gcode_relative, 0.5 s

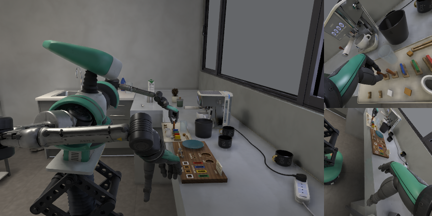R 329 -423 1041, 0 0 -100, 51 86 0, 96, tips 15 -12 123, 21 106 124, 4 106 125, -13 107 122, -28 104 102. L 487 495 917, 4 1 -100, -97 -25 -4, 0, tips 15 -37 125, 16 -59 126, 6 -43 74, -10 -40 66, -22 -39 60. Base. Camera 306 -933 1395, 6 97 -25, 100 -6 1

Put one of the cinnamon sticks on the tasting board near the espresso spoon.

T2 G91 G1 X0.2 Y0.3 Z43.0
T2 M100 (thumb) 1.0 -6.6 -2.1
T2 M100 (index) 1.0 5.8 -1.3
T2 M100 (middle) 0.4 0.0 -4.8
T2 M100 (ring) 0.0 -0.5 -4.8
T2 M100 (little) 1.0 -1.3 -3.4
